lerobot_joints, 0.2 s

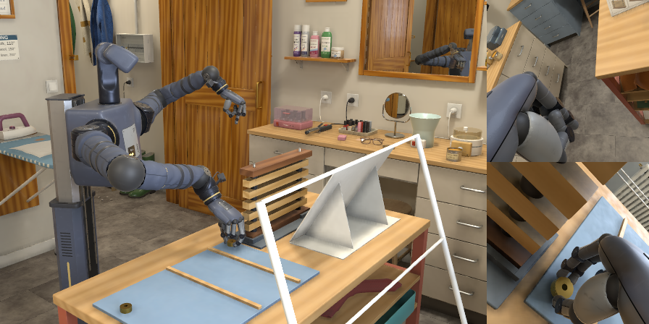R joints 89 54 -107 121 41 -77 99, 512 -233 26, 0 0 -100, 93 -36 0, 20, tips 15 28 124, 24 63 126, 6 62 125, -10 40 63, -21 40 57. L joints 71 97 -44 119 91 -77 23, 423 430 274, 3 0 -100, -100 3 -3, 0, tips 21 -44 80, 17 -47 124, 6 -44 74, -10 -40 66, -22 -39 60. Torso joints 676. Base. Camera 760 -1720 687, -14 96 -26, 99 14 0
{"right_j1.pos": 88.7, "right_j2.pos": 53.8, "right_j3.pos": -107.3, "right_j4.pos": 120.7, "right_j5.pos": 41.4, "right_j6.pos": -77.3, "right_j7.pos": 99.1, "right_grip.pos": 20, "right_thumb_x.pos": 15.3, "right_thumb_y.pos": 27.9, "right_thumb_z.pos": 124.1, "right_index_x.pos": 24.2, "right_index_y.pos": 62.6, "right_index_z.pos": 125.6, "right_middle_x.pos": 6.5, "right_middle_y.pos": 62.5, "right_middle_z.pos": 125.1, "right_ring_x.pos": -9.9, "right_ring_y.pos": 40.1, "right_ring_z.pos": 62.7, "right_little_x.pos": -21.0, "right_little_y.pos": 39.6, "right_little_z.pos": 56.9, "left_j1.pos": 71.3, "left_j2.pos": 97.1, "left_j3.pos": -43.6, "left_j4.pos": 118.6, "left_j5.pos": 91.0, "left_j6.pos": -77.3, "left_j7.pos": 22.9, "left_grip.pos": 0, "left_thumb_x.pos": 20.9, "left_thumb_y.pos": -44.3, "left_thumb_z.pos": 80.4, "left_index_x.pos": 17.3, "left_index_y.pos": -47.3, "left_index_z.pos": 124.4, "left_middle_x.pos": 6.1, "left_middle_y.pos": -43.8, "left_middle_z.pos": 74.3, "left_ring_x.pos": -10.3, "left_ring_y.pos": -40.3, "left_ring_z.pos": 66.3, "left_little_x.pos": -22.2, "left_little_y.pos": -39.1, "left_little_z.pos": 59.6, "t1.pos": 676.2, "forward.pos": 0.0, "left.pos": 0.0, "turn_left.pos": 0.0}

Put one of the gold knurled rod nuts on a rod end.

{"right_j1.pos": 92.5, "right_j2.pos": 54.3, "right_j3.pos": -107.3, "right_j4.pos": 121.9, "right_j5.pos": 44.9, "right_j6.pos": -78.4, "right_j7.pos": 98.0, "right_grip.pos": 5, "right_thumb_x.pos": 17.2, "right_thumb_y.pos": 48.0, "right_thumb_z.pos": 117.7, "right_index_x.pos": 22.0, "right_index_y.pos": 50.7, "right_index_z.pos": 121.8, "right_middle_x.pos": 5.4, "right_middle_y.pos": 52.5, "right_middle_z.pos": 121.3, "right_ring_x.pos": -9.9, "right_ring_y.pos": 40.1, "right_ring_z.pos": 59.6, "right_little_x.pos": -20.3, "right_little_y.pos": 40.0, "right_little_z.pos": 55.3, "left_j1.pos": 71.3, "left_j2.pos": 97.2, "left_j3.pos": -43.6, "left_j4.pos": 118.6, "left_j5.pos": 91.1, "left_j6.pos": -77.2, "left_j7.pos": 22.9, "left_grip.pos": 0, "left_thumb_x.pos": 20.9, "left_thumb_y.pos": -43.8, "left_thumb_z.pos": 80.3, "left_index_x.pos": 16.5, "left_index_y.pos": -48.5, "left_index_z.pos": 124.8, "left_middle_x.pos": 6.3, "left_middle_y.pos": -43.1, "left_middle_z.pos": 74.9, "left_ring_x.pos": -10.3, "left_ring_y.pos": -40.4, "left_ring_z.pos": 66.2, "left_little_x.pos": -22.2, "left_little_y.pos": -39.1, "left_little_z.pos": 59.6, "t1.pos": 676.2, "forward.pos": 0.0, "left.pos": 0.0, "turn_left.pos": 0.0}
